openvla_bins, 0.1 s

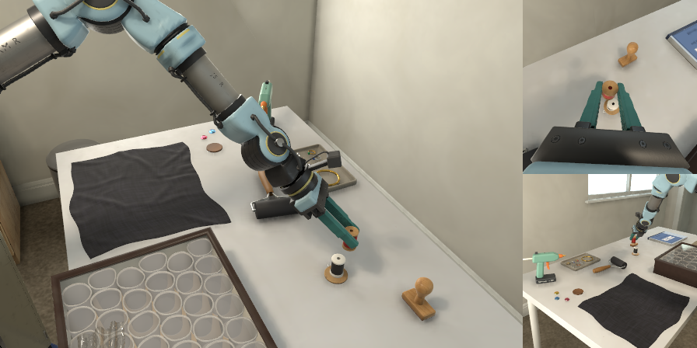R 175 118 844, 69 67 28, -23 57 -79, 27. Camera 693, 0 -81 -59

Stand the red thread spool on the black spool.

125 131 129 128 128 128 1
